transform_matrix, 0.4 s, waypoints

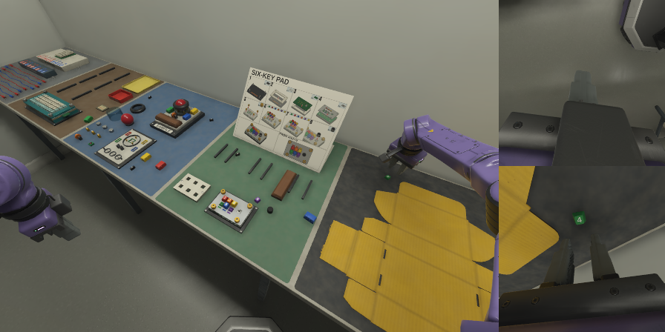R 647 -533 57, 15 -26 -95, 86 51 0, 26. L 332 440 151, 0 0 -100, -77 -64 0, 0. Base. Camera 129 2 638, 66 1 -75, 2 -100 0
right matrix: -0.486 0.860 0.154 0.647 0.819 0.510 -0.262 -0.533 -0.304 -0.001 -0.953 0.057; gripper: 0.026
left matrix: 0.644 -0.765 0.004 0.332 -0.765 -0.644 -0.004 0.440 0.005 0.000 -1.000 0.151; gripper: 0.000
base: 0.000 0.000 0.000

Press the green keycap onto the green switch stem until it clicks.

right matrix: -0.472 0.853 0.221 0.646 0.773 0.521 -0.361 -0.529 -0.423 0.000 -0.906 0.023
left matrix: 0.637 -0.770 0.003 0.331 -0.770 -0.637 -0.002 0.440 0.004 -0.001 -1.000 0.151
base: 0.001 0.000 0.000
